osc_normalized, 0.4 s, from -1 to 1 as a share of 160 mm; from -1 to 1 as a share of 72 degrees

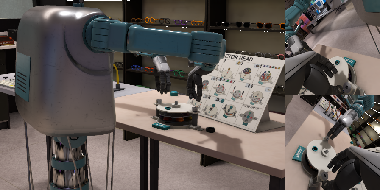R 458 -156 990, 0 0 -100, 20 98 0, 32, tips 15 23 125, 24 70 126, 6 70 125. L 421 30 990, 0 0 -100, 12 99 0, 32, tips 15 -23 124, 24 -70 126, 6 -70 125. Base. Camera -513 -1466 1340, 48 85 -21, 87 -49 0

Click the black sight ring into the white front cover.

[0.000, 0.000, 0.000, 0.000, 0.000, 0.000, 0.33, 0.000, 0.000, 0.000, 0.000, 0.000, 0.000, 0.000, 0.000, 0.000, 0.001, -0.003, 0.002, 0.000, 0.000, 0.000, 0.33, 0.000, 0.000, 0.000, 0.000, 0.000, 0.000, 0.000, 0.000, 0.000, -0.045, 0.140, -0.148]
